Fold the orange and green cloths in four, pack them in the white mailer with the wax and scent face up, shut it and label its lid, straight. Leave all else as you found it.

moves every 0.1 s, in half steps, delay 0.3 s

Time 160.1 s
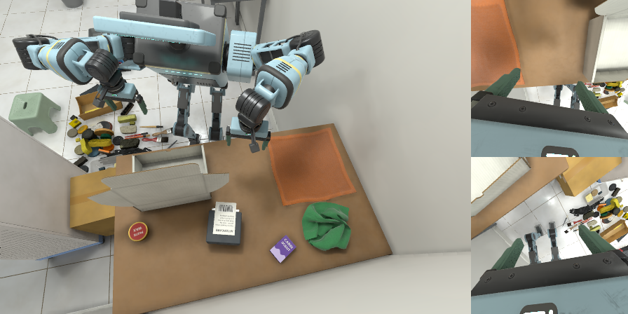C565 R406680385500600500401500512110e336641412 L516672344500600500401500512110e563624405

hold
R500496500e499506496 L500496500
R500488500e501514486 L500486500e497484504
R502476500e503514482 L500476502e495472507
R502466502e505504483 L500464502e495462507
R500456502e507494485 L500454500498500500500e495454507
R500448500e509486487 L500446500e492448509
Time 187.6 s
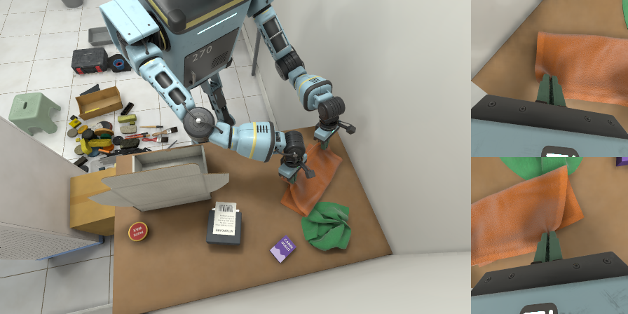C565 R567710326523595477431500428003e478650349 L606711364523595477428500430004e566677447

hold
R520456469490496488500 L501456484490496490500
R540412439480492478500 L502412470478490477500
R544390429475492473500e494452480 L499388465473488472500
R537398438475492473500e488458477 L496392471475490473500
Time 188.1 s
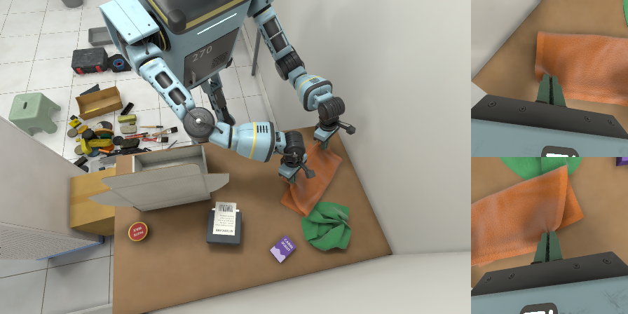C565 R567709325524594477431500428003e478650348 L606710364524594476428500430004e566677447

R523390454477494473500 L489386482477492473500
R503386472479496473500 L481388494478494475500
R482382497478496475500 L472386507480496476500
R469380512478498475500 L466384518480498476500
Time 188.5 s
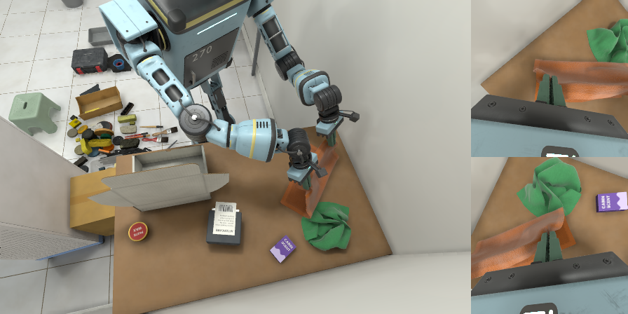C565 R576686311544582463435500424003e475640344 L605686357544581462434500425004e565676445

R463388521482500478500e440470464 L467392522482500478500
R464402526485500481500e450470472 L471408523485502483500e514490501
R464430538489500486500e461480480 L476432528488502488500e515492507
R464456548492502490500 L481454533492504490500
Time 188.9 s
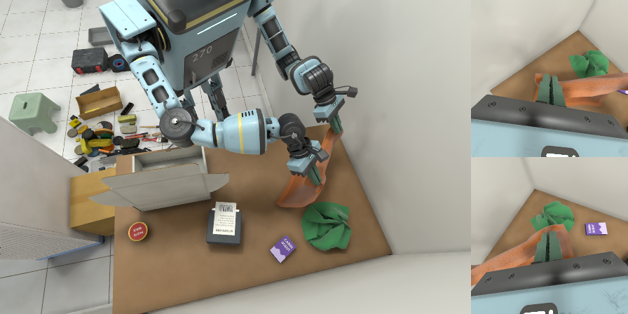C565 R571661311558565452436500423003e462635335 L599662360558566452436500423004e566675445

R465472554495504495500 L486470538495504493500
R467480555496504497500 L488478540495506495500
R469484555497504495500 L490482541497506495500
R469486553497504495500 L490484539497506495500
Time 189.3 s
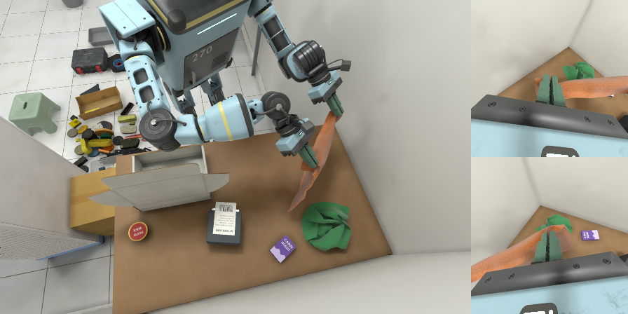C565 R563647320563555446435500424003e455632332 L594648366562556445434500425004e569675448

R467486553496504497500e496492497 L489486537496504497500
R467484555496502497500e498488498 L489486537496504497500
R467484555496502497500e502492500 L489484537497506495500
R470486549496504497500e506494503 L491484535497506495500
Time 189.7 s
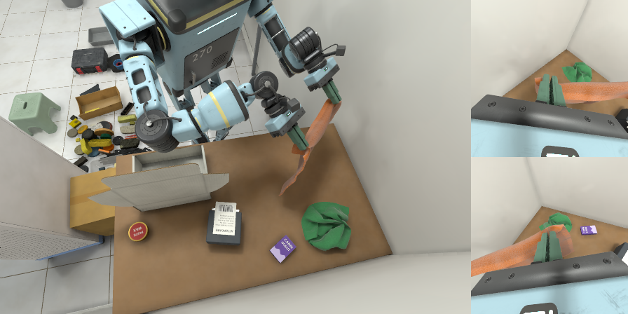C565 R555643333563552442432500426003e453632331 L591644376562552441431500428004e571678453

R482490531 L494490519
R494498511 L499498506
R500502500500500500500
hold
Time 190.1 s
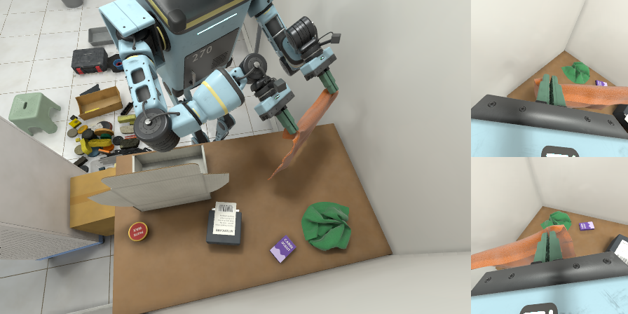C565 R549640343563549440431500428003e454630331 L589641382561548437428500431004e572679456

hold
hold
hold
hold
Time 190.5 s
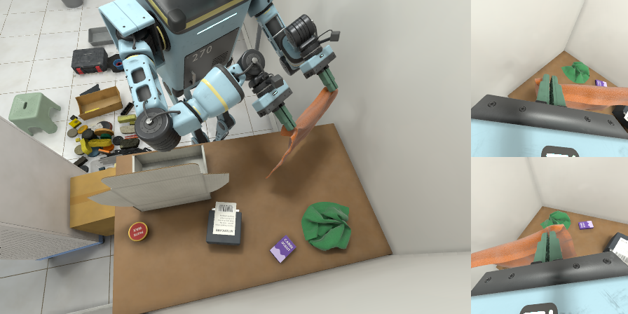C565 R548640343563549440431500428003e454630331 L589641382561549437428500430004e572679456

hold
hold
R506534501509500508500 L517516485504500503500
R512568500515500515500 L534534470507500507500
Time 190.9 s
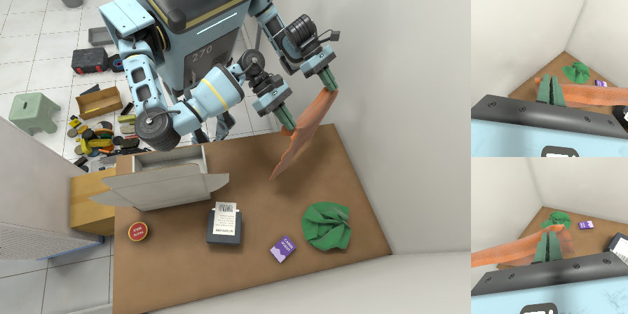C565 R548640343563549440431500428003e454630331 L589641382561549437428500430004e572679456

R517578495517500518500 L542544463507500507500
R523568486515500517500e513518507 L542546461507500507500
R529564475513500515500e515514507 L545554458509500508500
R537564466512500512500e517518509 L546562454509500508500
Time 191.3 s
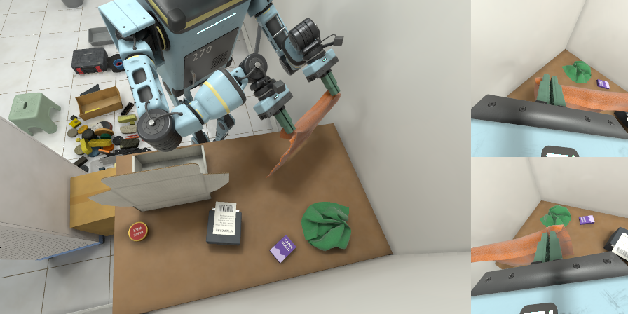C565 R550649343559558443431500428003e456635332 L594646378559553439428500430004e572679457

R543564459510500510500e520520512 L546566450507500507500
R543558457509498508500 L546564450507502507500
R544558453507500507500 L546566450509502508500
R546558454507500507500 L546566450509500508500
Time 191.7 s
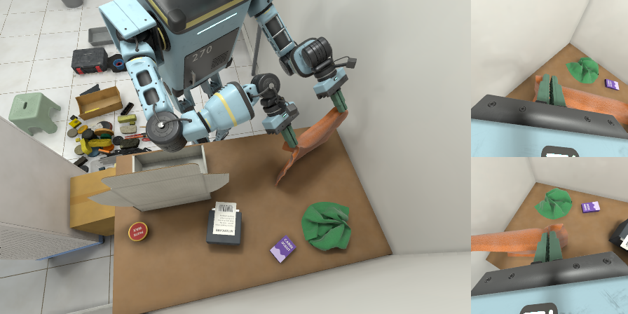C565 R559665336551570450430500428003e460638335 L605660367556560443429500430004e571679455

R546558454509500508500 L546568450509500508500
R546556452509500508500 L546568452509500508500
R546554452508500510500 L546566454509500508500
R546556454508498510500 L546564454509500508500
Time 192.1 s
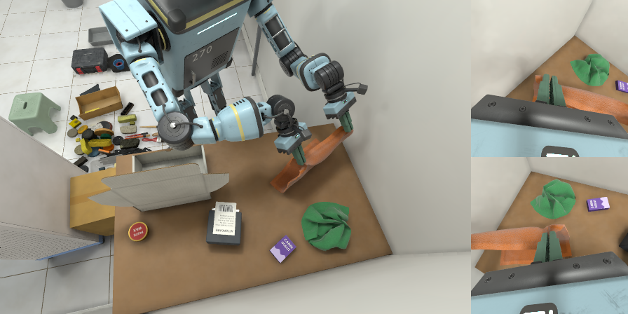C565 R567676327547575454431500428003e467642339 L614672358552567447428500430004e571676450

R538554461507498507500 L536562462508500510500
R528552469507500507500 L521560476510500512500
R520550480508500510500 L510560490514502513500
R505548497510500512500 L490556510515502515500
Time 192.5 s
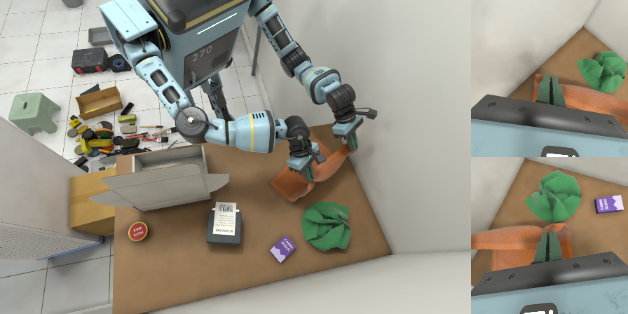C565 R578690316542582460431500428003e479644348 L625689347547574452429500430004e570668442

R487546516512500512500 L469552533519500518500
R467542532515500515500 L447548553522498521500
R455538544517500518500e478514479 L434542565524500523500
R452534548517500518500 L434538567522500523500
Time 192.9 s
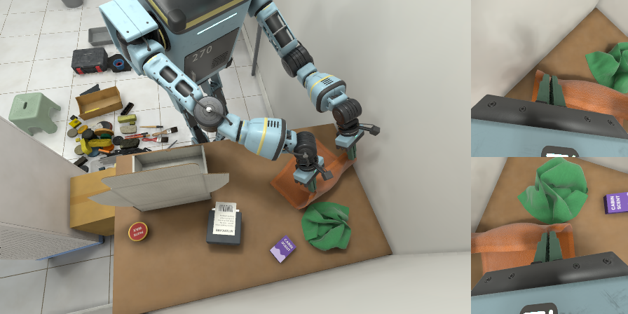C565 R580700314536587466431500428003e487645357 L624700347539583460428500431004e569665439

R457528543515500515500 L443530560520500520500
R475516526508500510500 L466516536514500513500
R492504509 L489504512
hold
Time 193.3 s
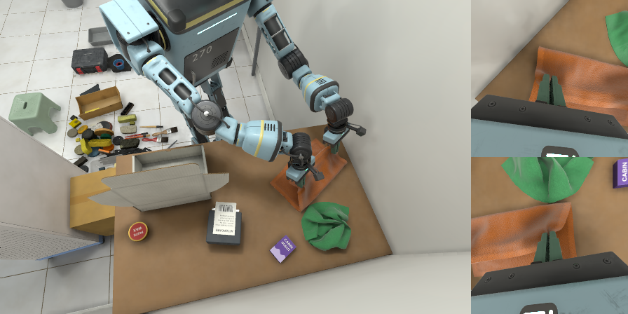C565 R571708323525594476431500428003e482649353 L611709360525593474428500431004e567674445

hold
R500500500
hold
R498504502 L498504502
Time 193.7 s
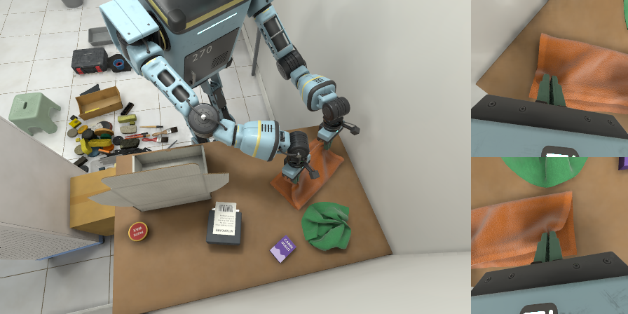C565 R569709325522595478431500428003e482649352 L608710363521595478428500431004e567674445

R486518508498502498500 L489516506498498498500
R475530515 L482524511496498497500
R470536519498500498500 L477528512496498497500
R470536519496500497500 L480530510497498495500
R470538519496502497500 L479536512
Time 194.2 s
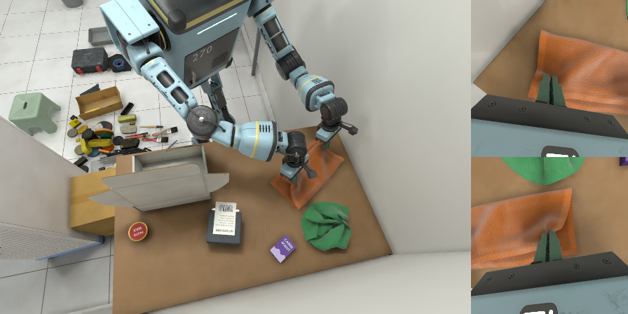C565 R566713327523595477430500428003e478652350 L606713365522595477429500430004e565678447

R472534517496502497500 L482534511496500497500
R484520509498500498500 L489518506
hold
L500500500
